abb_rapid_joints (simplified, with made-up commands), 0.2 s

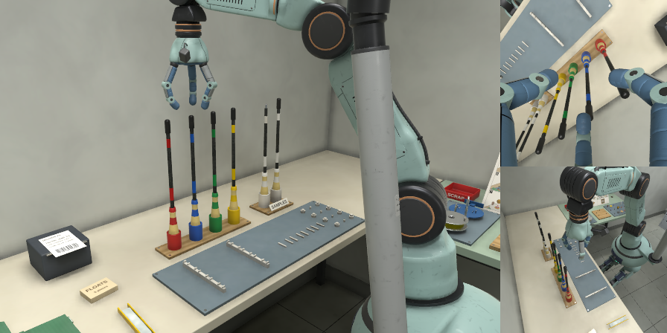R joints -20 14 57 -3 98 2, 467 153 417, -1 1 -100, 96 29 0, 60, tips 0 -38 147, 33 19 147, -33 19 147. Torso joints 161. Base. Camera -342 762 603, 67 -67 -33, -71 -71 1
MoveAbsJ [-20.0,14.2,57.2,-3.4,98.2,2.3], v10, fine, tool0;
g_MoveTo 60.0;
Set_thumb [0.0,-38.1,146.8];
Set_index [32.9,18.9,146.8];
Set_middle [-32.9,18.9,147.0];
Set_torso [160.8];
Set_base [0.0,0.0,0.0];

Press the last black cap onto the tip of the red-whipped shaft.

MoveAbsJ [-20.1,7.8,65.4,-3.4,96.6,2.6], v200, fine, tool0;
g_MoveTo 60.7;
Set_thumb [0.0,-37.9,146.8];
Set_index [33.9,19.5,146.6];
Set_middle [-33.1,18.9,147.0];
Set_base [-0.2,-0.1,0.0];
